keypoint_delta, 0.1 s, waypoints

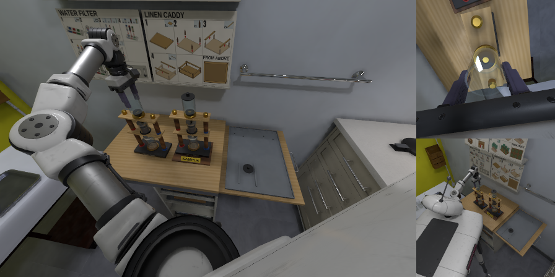R -335 335 540, 0 100 0, -21 0 -98, 57. Base. Head -21 47. Camera 673, 0 73 68, 100 0 0

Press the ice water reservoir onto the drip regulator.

R500511500499500492501500508 B500501501 E501500
